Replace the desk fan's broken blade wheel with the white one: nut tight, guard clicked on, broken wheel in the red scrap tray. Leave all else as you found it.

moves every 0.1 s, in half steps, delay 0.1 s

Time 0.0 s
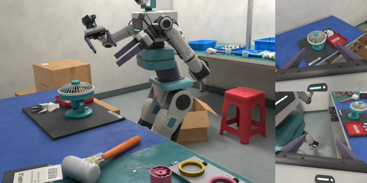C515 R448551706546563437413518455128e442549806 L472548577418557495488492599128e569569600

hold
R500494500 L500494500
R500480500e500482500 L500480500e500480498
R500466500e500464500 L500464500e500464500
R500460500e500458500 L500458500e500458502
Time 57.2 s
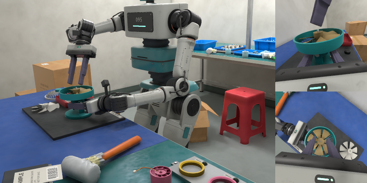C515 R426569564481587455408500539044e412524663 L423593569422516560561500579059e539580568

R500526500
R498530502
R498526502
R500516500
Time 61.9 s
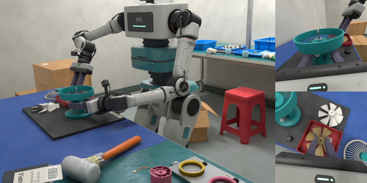C515 R411598614468587464425500566030e410536710 L423593569422516560561500579059e539580568

hold
hold
hold
hold
R498472498500502500500
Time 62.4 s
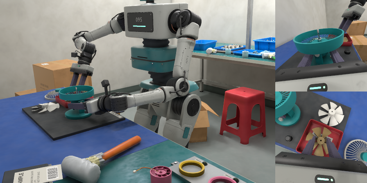C515 R411599614468587464425500566046e410536710 L423593569422516560561500579059e539580568

R488446492
R463452474500502500500e488476480
R436472454500504500500e488482465
R421488442500504500500e490490455
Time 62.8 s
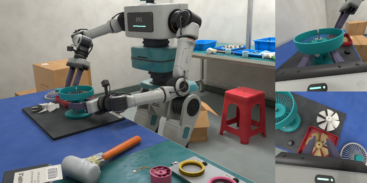C515 R407591611467587464426500567046e408533708 L423593569422516560561500579059e539580568

R417498439498504500503e494496450
R415504439498504502500
R419508442
R440518459498502502500
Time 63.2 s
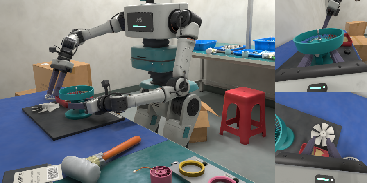C515 R387590596466587465428500569046e407531696 L423593569422516560561500579059e539580568

R466526477
R484520490
R495508497500502500500
hold
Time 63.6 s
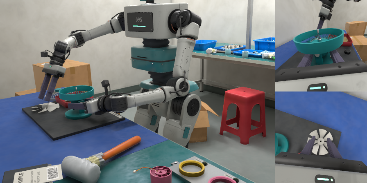C515 R380594592465587465429500570049e407533690 L423593569422516560561500579059e539580568

hold
hold
hold
R498514500
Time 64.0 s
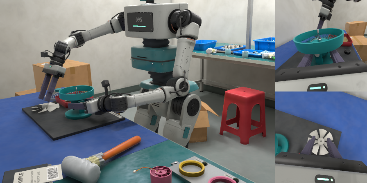C515 R380594592465587465429500571049e407533690 L423593569422516560561500579059e539580568

R498526500
R498528502
R498524502
R498516500
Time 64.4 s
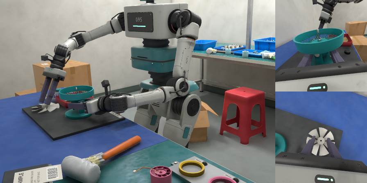C515 R380598592465587465429500571049e408535690 L423593569422516560561500579059e539580568

hold
hold
R500500500500500500460
R500500500500500500460
R498500500500500500460
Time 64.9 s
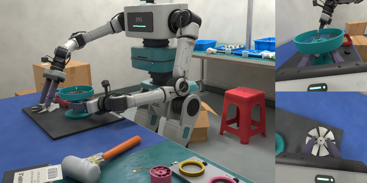C515 R380600592465587465429500571049e408536690 L423593569422516560561500579059e539580568

R498500500500500500462
hold
R500500500
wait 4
R500474500500496500500
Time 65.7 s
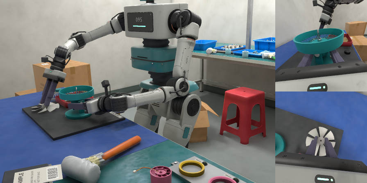C515 R380600592465587465429500571030e408536690 L423593569422516560561500579059e539580568

R504444497500492500500
R513422492500490500500
R522412486502488500500
R531408479502486500500
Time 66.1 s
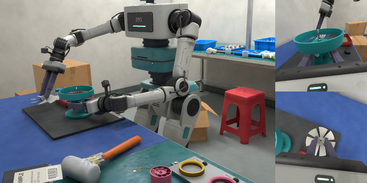C515 R382587591467587463425500566030e407532691 L423593569422516560561500579059e539580568

R542414473500486498500e492458479
R553424467500486498500
R563434463500486500500
R572452456500486500500
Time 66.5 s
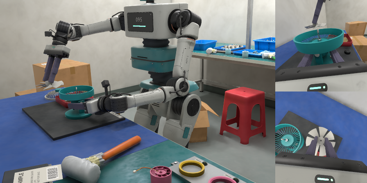C515 R392569585472587460418500558030e405523687 L423593569422516560561500579059e539580568

R579470450500486500500
R585486449500486500500
R587496449500486500500
R587500449500486500500
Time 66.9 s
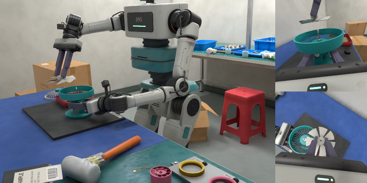C515 R410563574476587457413499548030e407520675 L423593569422516560561500579059e539580568

R581504450498486498500
R557514464498490498500
R531524481500492500500
R515518491
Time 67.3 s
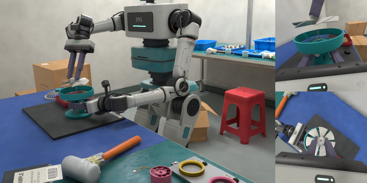C515 R425565565480587455409500541030e411521664 L423593569422516560561500579059e539580568

hold
hold
hold
R500508500
R500514500
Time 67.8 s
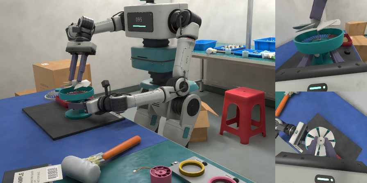C515 R426566564480587455408500539030e411522663 L423593569422516560561500579059e539580568

R500516498
R500516498
R500526500
R500532500
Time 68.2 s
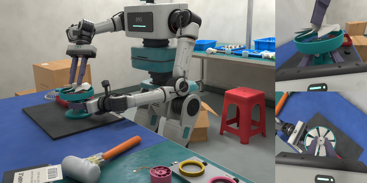C515 R426570564480587455408500539030e412524663 L423593569422516560561500579059e539580568

R500530500
R500522500
R500512500
R500504500
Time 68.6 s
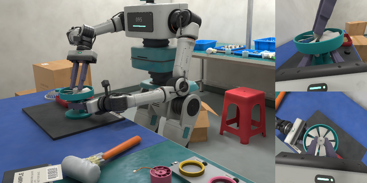C515 R426576564480587455408500539030e412527664 L423593569422516560561500579059e539580568

hold
hold
R500502500500500500513
hold
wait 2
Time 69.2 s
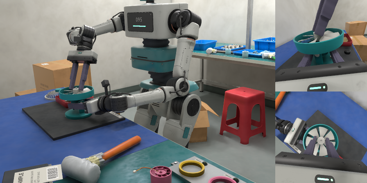C515 R427576564480587455408500539043e412527664 L423593569422516560561500579059e539580568

R500488500504492501500
R501468504512476508500
R507460517518460513500
R521468539524448512500
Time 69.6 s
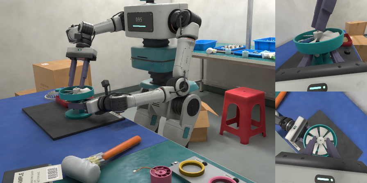C515 R427572565482589457404494527043e412524663 L423593569422516560561500579059e539580568

R528480560527442514500
R535492573527440514500
R535506577528440512500
R532516572526438510500
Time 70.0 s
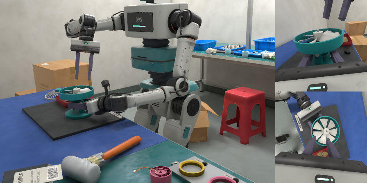C515 R434568579488594469403482481043e409517666 L423593569422516560561500579059e539580568

R528530558526438508500
R519548543525438504500
R512562526523440502500
R506568513518444501500
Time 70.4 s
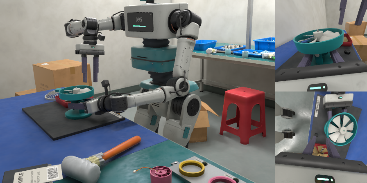C515 R439576591495598483425485436043e408517669 L423593569422516560561500579059e539580568

R503570506516446499500
R501572504516446499500
R501566504516452499500
R501554504512460500500
